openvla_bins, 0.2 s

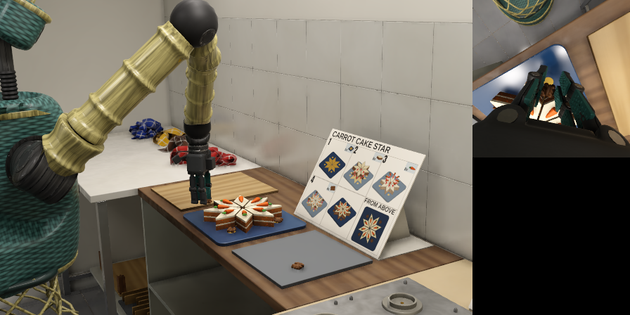R -111 124 1959, 4 97 25, 31 -25 92, 25. Base. Camera 677, -4 -97 -25

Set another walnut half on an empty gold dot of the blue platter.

132 149 132 128 128 128 53 128 128 128
